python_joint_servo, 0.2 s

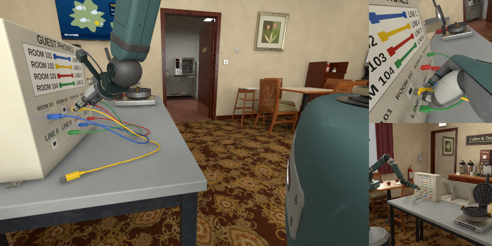R joints 3 43 110 -35 67, 723 -1 923, 63 52 -57, 63 -77 0, 3, tips 16 32 124, 16 55 125, 7 45 63. Torso joints 620. Base. Camera 153 235 1023, 56 -78 -28, -81 -59 0
arm.servo_j([0.057, 0.746, 1.917, -0.616, 1.176])
arm.gripper.move(0.003)
arm.move_thumb(0.016, 0.032, 0.124)
arm.move_index(0.016, 0.055, 0.125)
arm.move_middle(0.007, 0.045, 0.063)
torso.move(0.620)
base.move(0.000, 0.000, 0.000)

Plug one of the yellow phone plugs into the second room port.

arm.servo_j([0.057, 0.747, 1.906, -0.598, 1.163])
arm.gripper.move(0.000)
arm.move_thumb(0.018, 0.059, 0.114)
arm.move_index(0.021, 0.029, 0.113)
arm.move_middle(0.007, 0.045, 0.062)
